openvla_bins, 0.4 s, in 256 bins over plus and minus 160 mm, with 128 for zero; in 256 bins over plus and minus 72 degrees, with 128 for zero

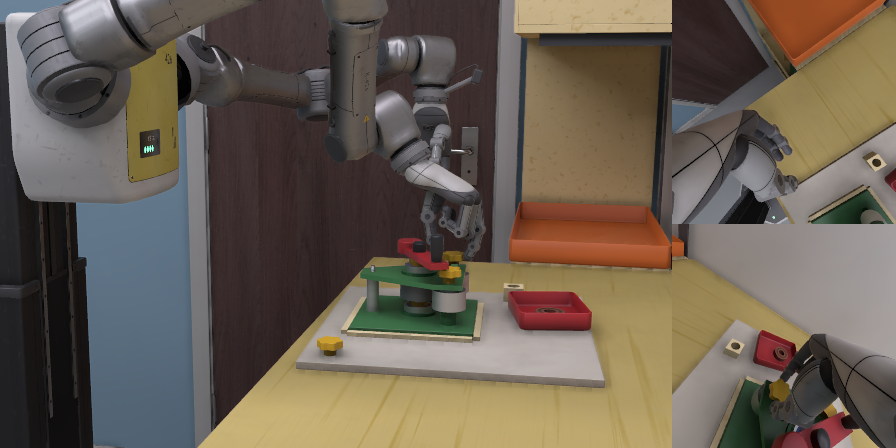R 185 42 1456, 2 98 17, 92 5 -38, 19, tips 14 25 134, 17 73 135, 7 48 67, -11 47 60. L 182 -79 1692, -13 82 -56, -13 -57 -81, 30, tips 15 -27 135, 26 -74 136, 7 -74 135, -11 -43 71. Base. Camera 411, 0 -98 -18

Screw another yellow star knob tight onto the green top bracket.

127 126 129 127 56 115 72 128 125 128 128 134 128 128 127 136 128 127 134 128 128 128 128 128 128 75 128 128 128 128 128 128 128 128 128 128 128 128 128 128 128
